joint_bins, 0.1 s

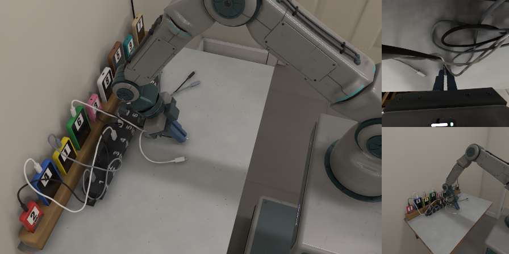R joints 10 55 12 93 -16 66 2, 495 -30 19, -52 -7 -85, 15 -99 -1, 7. Torso joints 523. Base. Camera 281 528 891, 18 -55 -81, -95 -31 -1

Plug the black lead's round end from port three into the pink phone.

128 129 128 127 130 131 129 0 128 128 128 128
